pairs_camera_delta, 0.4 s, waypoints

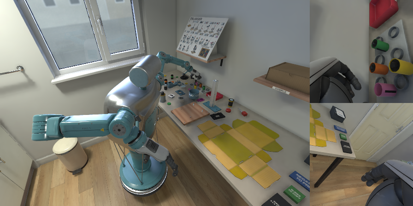R 18 234 539, 9 82 57, 92 15 -36, 96, tips 15 -12 123, 21 106 124, 4 106 125. L 434 -253 1538, 23 50 83, -93 -13 33, 16, tips 17 -25 106, 17 -68 108, 7 -44 73. Base. Camera 1541, -9 -82 -57

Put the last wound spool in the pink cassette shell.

R: position x=+0 y=+0 z=+0 rotation rx=-0.1 ry=+0.0 rz=+0.1 | L: position x=+17 y=-17 z=+45 rotation rx=+1.0 ry=+5.8 rz=+3.7 grip=+1 thumb thumb_x=+0 thumb_y=+0 thumb_z=+0 index index_x=+0 index_y=+1 index_z=+0 middle middle_x=+0 middle_y=+0 middle_z=+0 | base forward=+0 left=+0 turn_left=+0.0
